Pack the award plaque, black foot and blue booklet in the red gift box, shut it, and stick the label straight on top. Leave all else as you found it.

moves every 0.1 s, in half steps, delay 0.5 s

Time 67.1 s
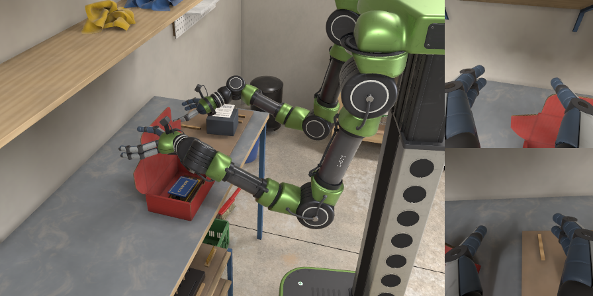C534 R455714633412543522524500597110t500436646i512563647m488563647e583707597 L429678531403507524524501597110t500564645i512437646m488437647e558705485

L500498500
hold
hold
hold
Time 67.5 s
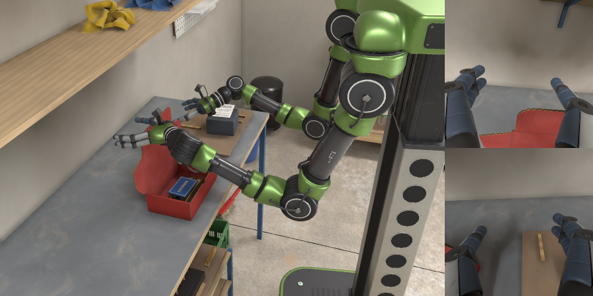C534 R455714633412543522524500597110t500436646i512563647m488563647e583707597 L424679546406509532532500595110t500564645i512437646m488437647e550702489

hold
R500496497
hold
hold
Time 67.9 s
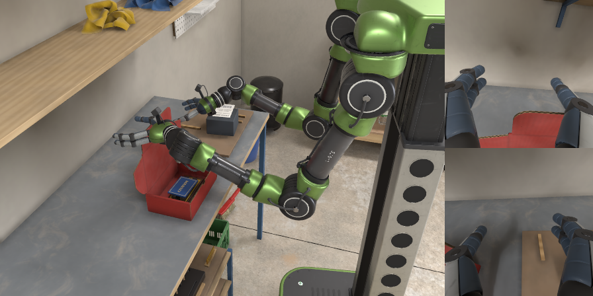C534 R455714633412543522524500597110t500436646i512563647m488563647e583707597 L423679547406509533533500594110t500564645i512437646m488437647e549702490

hold
L514510495
R503498497 L528518492
L545520487503500506500
L557514481504500510500
L560514478505500514500
